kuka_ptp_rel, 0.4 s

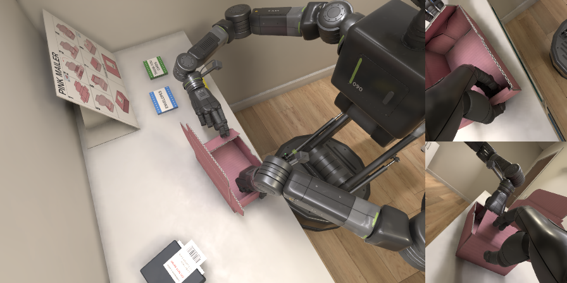R joints 68 59 -58 88 142 -64 -77, 504 -190 81, 5 57 -82, 5 82 57, 52, tips 16 22 126, 23 90 128, 7 89 126, -10 40 61, -21 39 55. L joints 102 22 -96 86 101 -69 -29, 506 33 18, 1 33 -94, 0 94 33, 5, tips 16 -35 124, 23 -55 123, 5 -55 122, -10 -43 56, -22 -42 51. Torso joints 182. Base. Camera 731 202 781, -23 -45 -86, -85 52 -5

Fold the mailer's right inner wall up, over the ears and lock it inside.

R: PTP_REL {A1 0.05, A2 -0.99, A3 -0.07, A4 0.26, A5 -0.58, A6 0.76, A7 0.77}
R: GRIP(57.6)
R: SET_thumb({thumb_x -1.0, thumb_y -16.4, thumb_z -1.0})
R: SET_index({index_x 1.5, index_y -1.7, index_z -3.6})
R: SET_middle({middle_x 0.0, middle_y -0.9, middle_z -0.9})
R: SET_ring({ring_x 0.1, ring_y 0.0, ring_z 3.6})
R: SET_little({little_x -0.6, little_y 0.1, little_z 2.8})
L: GRIP(0.0)
L: SET_thumb({thumb_x -1.0, thumb_y -0.1, thumb_z 0.9})
